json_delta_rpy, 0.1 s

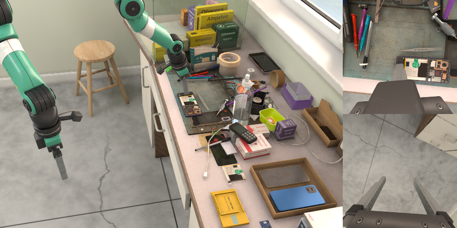R 335 -5 862, 1 2 -100, 98 21 1, 80. L -21 518 784, -2 26 -97, 100 9 0, 0. Base. Camera 1064 105 1616, -73 24 -64, 29 96 2

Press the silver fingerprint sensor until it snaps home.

{"left": {"position": {"x": -0.4, "y": -0.2, "z": -1.6}}}
